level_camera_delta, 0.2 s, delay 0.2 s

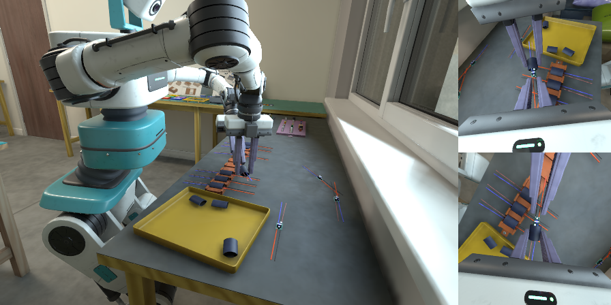R 56 305 697, -2 99 10, 99 0 17, 30. L 44 306 768, 12 72 -68, -99 0 -17, 14. Base. Camera 378, 1 34 94, 100 -3 0

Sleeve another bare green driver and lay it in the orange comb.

R500500500500500500497 L500499498500500500493 B500500500
